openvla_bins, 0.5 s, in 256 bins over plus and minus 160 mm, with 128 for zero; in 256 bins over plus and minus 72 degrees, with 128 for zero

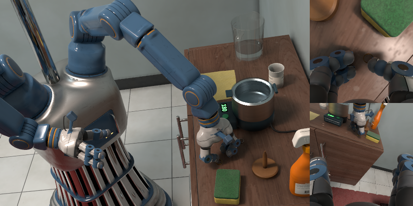R -153 121 1160, 99 16 5, -2 43 -90, 115, tips 0 -72 116, 15 70 117, -15 70 117. L 193 149 1191, 33 83 45, -82 49 -29, 19, tips 0 22 108, 15 -20 109, -16 -20 110. Camera 940, -18 -74 -65

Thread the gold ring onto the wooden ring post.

128 128 128 128 128 128 255 128 128 128 128 128 128 128 128 128 124 129 126 141 103 133 44 128 128 128 128 128 128 128 128 128
